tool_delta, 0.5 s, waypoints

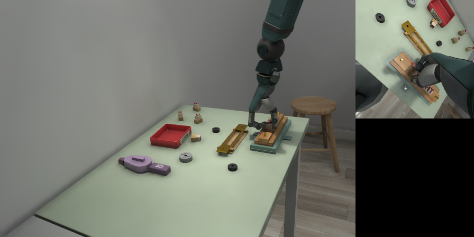R 257 421 883, 51 84 -19, -76 54 36, 10, tips 16 48 121, 23 72 99, 4 74 103. Base. Camera 473, -4 39 92, 100 10 0

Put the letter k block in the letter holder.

R500500500500500500517t500477504i500498500m500497501 B500500500
